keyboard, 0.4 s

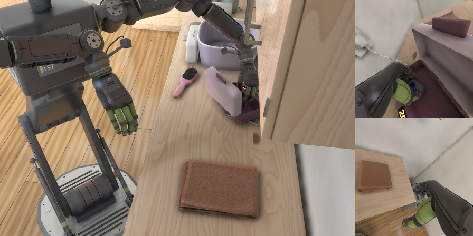R -148 675 750, 1 100 0, 63 0 -78, 81, tips 15 -2 124, 21 94 125, 4 96 125, -13 96 122, -28 96 107. L 269 931 1177, -16 98 -8, -39 1 92, 25, tips 14 -25 124, 21 -65 125, 4 -67 125, -12 -59 122, -28 -60 109. Camera 991, 0 67 75, 100 0 0

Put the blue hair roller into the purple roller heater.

R> d34 f41 w16 q8 l1 x34 thumb 0 16 0 index 0 -14 0 middle 0 -16 0 ring 0 -16 0 little 1 -17 2 L> a1 r6 z23 thumb 0 10 0 index 0 -13 0 middle 0 -11 0 ring 0 -18 0 little 0 -17 0
